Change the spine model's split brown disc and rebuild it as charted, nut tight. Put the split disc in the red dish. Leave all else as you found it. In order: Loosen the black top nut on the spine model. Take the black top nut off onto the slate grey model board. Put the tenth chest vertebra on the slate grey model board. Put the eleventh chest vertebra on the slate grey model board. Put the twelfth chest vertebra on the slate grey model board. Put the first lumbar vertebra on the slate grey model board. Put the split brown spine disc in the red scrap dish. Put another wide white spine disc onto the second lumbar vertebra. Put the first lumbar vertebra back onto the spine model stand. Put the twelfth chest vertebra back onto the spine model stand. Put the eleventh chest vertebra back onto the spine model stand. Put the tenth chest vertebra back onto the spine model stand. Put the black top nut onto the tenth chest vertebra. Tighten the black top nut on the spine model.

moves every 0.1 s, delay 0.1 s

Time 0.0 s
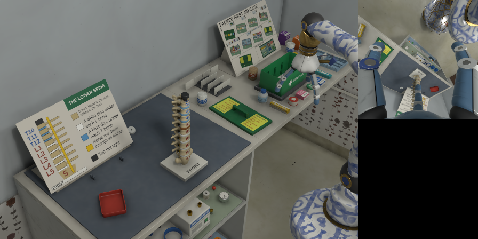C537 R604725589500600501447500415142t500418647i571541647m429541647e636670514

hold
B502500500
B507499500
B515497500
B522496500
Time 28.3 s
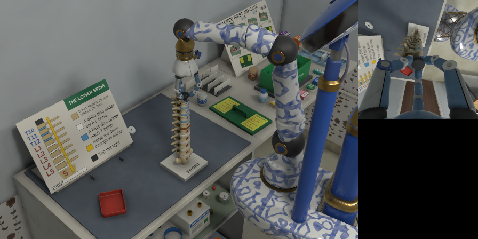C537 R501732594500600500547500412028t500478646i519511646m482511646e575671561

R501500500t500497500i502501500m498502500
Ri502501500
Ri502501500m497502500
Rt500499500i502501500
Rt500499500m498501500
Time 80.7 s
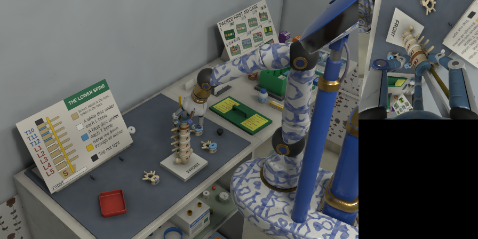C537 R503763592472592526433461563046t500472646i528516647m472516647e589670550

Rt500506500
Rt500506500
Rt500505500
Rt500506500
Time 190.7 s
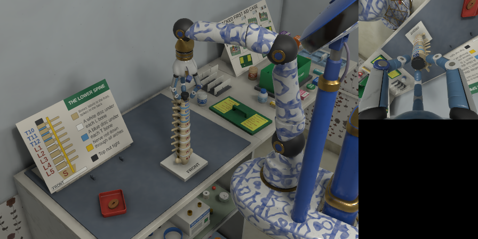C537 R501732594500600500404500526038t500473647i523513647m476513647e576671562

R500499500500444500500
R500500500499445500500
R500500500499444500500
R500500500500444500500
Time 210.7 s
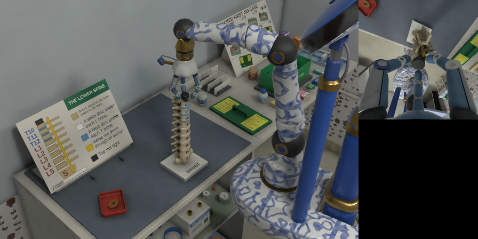C537 R501732594500600500573500568038t500473647i523514646m477514647e575671560

R501500500500444500500
R500500500499442500500
R500500500499443500500
R500500500500443500500e501500505
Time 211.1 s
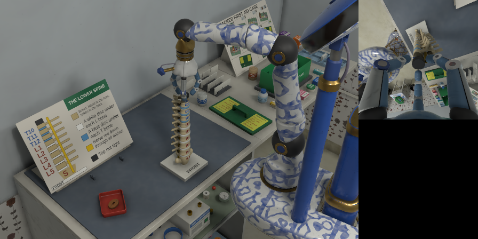C537 R501732594500600500501500600038t500473647i523514646m477514647e576671560

R500499500500443500500
R500500501499443500500
R499500500499443500500
R500500500500443500500
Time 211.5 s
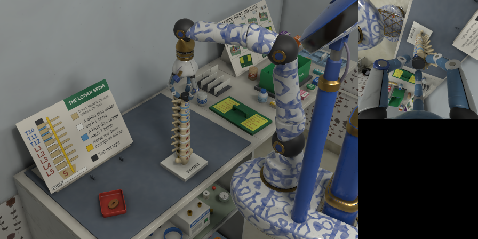C537 R501732594500600500427500568038t500473647i523514646m477514647e576671562

R500500500500443500500
R500500500500443500500
R500500500499443500500
R500500500499443500500
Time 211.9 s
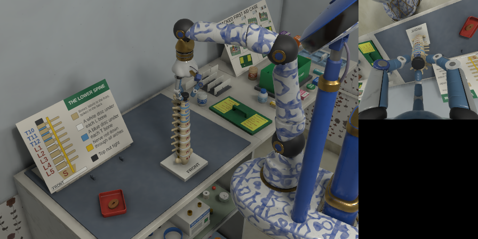C537 R501732594500600500400500491038t500473647i523514646m477514647e576671562

R500500500500443500500
R500499500500443500500
R501499500500443500500
R500500500500443500500
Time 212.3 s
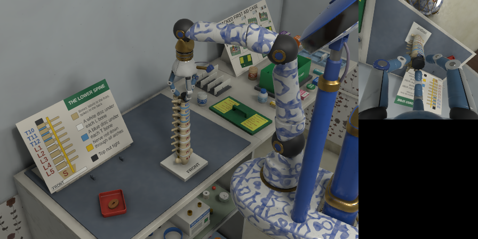C537 R501732594500600500431500427038t500473647i523514646m477514647e576671562

R500500500500443500500
R500500500499443500500
R500500500499443500500t500503500i498499500m503498500
R500500500499443501500t500505500i496498500m504497500
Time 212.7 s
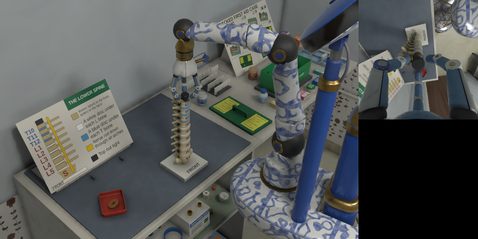C537 R501732594500600500518500402038t500473647i523514646m477514647e576671563

R500499500500447501500t500505500m505497500
R500499500500466500500t500505500i496498500m505497500
R500500500500487500500t500505500i496497500m505497500
R500500500500498500500t500501500i496497500m501500500
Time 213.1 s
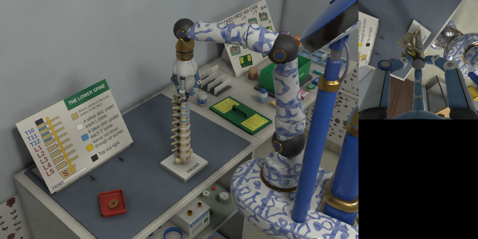C537 R501732594500600500577500437028t500478647i520512647m481511647e576671563

R501500500t500503499i497498499m504498498
R500501500500504500500t500506497i493496496m509495495
R500500500500522500500m509496496
R500500500500541500500i494497497m507496497
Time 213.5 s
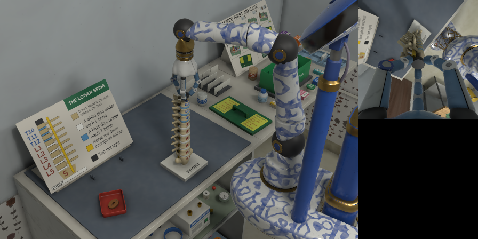C537 R501732594500600500577500437026t500479647i518511647m482510647e576671563

R500500500501551500500
R501500500501552500500i493498497m506495497
R501500500500553500500t500504499i493499498m504495498
R501500500500553500500t500505498m505494497
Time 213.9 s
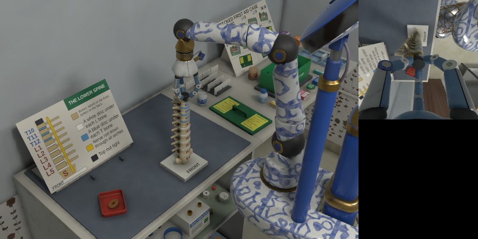C537 R501732594500600501522501402026t500479646i519510646m483511647e577671562

R500500500500553499500i493499497m506494497
R500500500500553499500t500506498i492498497m507494497
R500500500500554500500i493498497
R500499500500553500500
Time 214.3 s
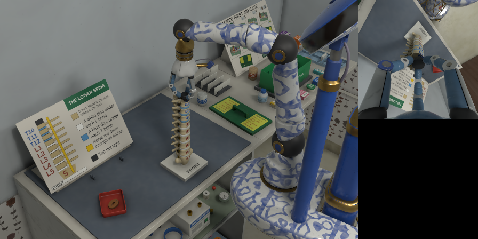C537 R501732594500600500448500415026t500479647i518511646m482510647e576671562

R500499500500553500500
R500500500500553500500
R500500500501553500500
R500500500500553500500t500505498i494499498m505493497
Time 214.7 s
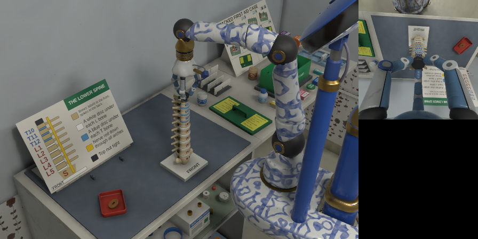C537 R501732594500600500406500466026t500479647i518511646m482510647e576671562

R501500500500553500500t500505498i496500499m502490498
R501499500500554500500m500487497
R502499500500554499500t500507497m498485498
R502500500500553499500t500508497i497499499
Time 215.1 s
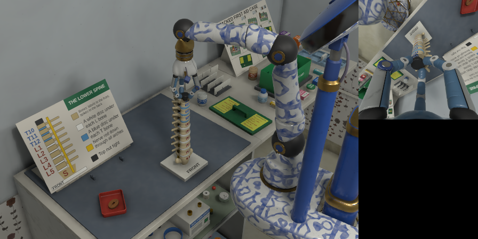C537 R501732594500600500409500542025t500478647i517511646m490517645e576671561

R502500500501553500500m501487497
R502500500501553500500t500507497
R502500499500553500500
R501500499500553500500
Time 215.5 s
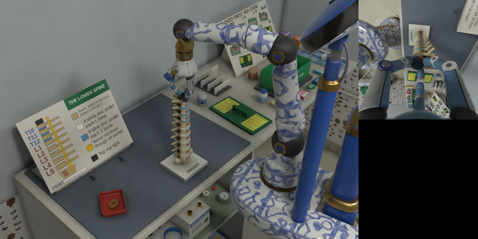C537 R501732594500600501464499593025t500479647i516512646m486515646e576671561

R501499499500554500500
R500499499500550500500t500505498m504494498
R500500500500532500500t500501499i498499499m503500499
R500500500t500499500i499500499m501503500
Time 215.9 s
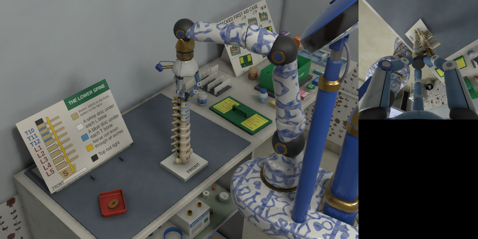C537 R501732594500600500547500588026t500479646i519511646m482510646e576671561

Rt500498501i499502500m500503500
Rt500497501i499502500m499502500
Rt500497500i500502499m499502499
Rt500495500i503503500m497502500
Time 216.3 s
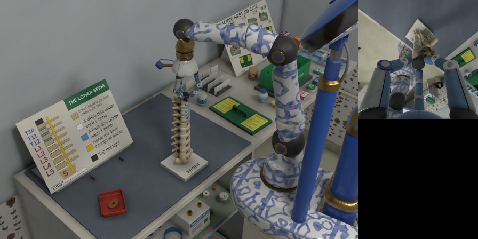C537 R501732594500600500556500583030t500477647i520512646m482514647e575671560

Ri503502500
Rt500498500i502501500m497501500
Rm498500500
hold
Ri501500500m499499500
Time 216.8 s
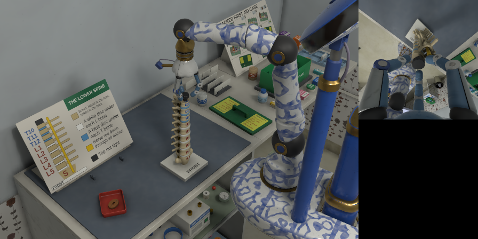C537 R501732594500600500556500583037t500473647i522514646m479515646e576671560

Rm499499500
Rm499499500
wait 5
R500501500500493500500
R500502501500483500500
R500502501500469500500
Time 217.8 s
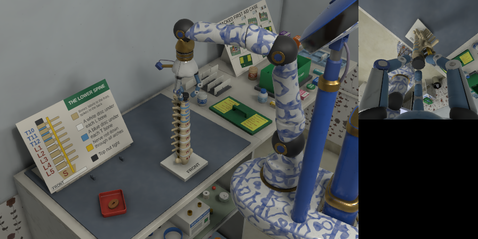C537 R501732594500600500550500587038t500473647i523514646m477514647e576671560

R500501500500458500500i501500501
R500501499500452500500
R500500500499451500500
R499500500499451500500i503501501
